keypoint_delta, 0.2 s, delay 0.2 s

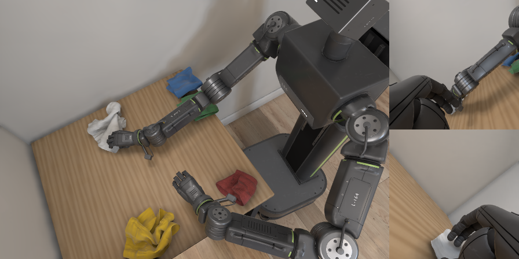R -407 960 469, -59 79 13, -81 -58 -10, 24, tips 12 22 104, 18 58 105, 3 58 105, -11 59 102, -23 61 92. L -97 853 277, -28 84 46, 56 53 -64, 39, tips 12 -14 105, 18 -65 106, 3 -65 106, -11 -66 102, -23 -68 92. Base. Camera 1802, -8 87 48, 100 9 0

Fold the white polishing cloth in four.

R496500500503503500496498499t501497500i500500500m500500500r500500500l500500500 L500500500497498503502503497t500499500i500500500r500500500l500500500 B500500500
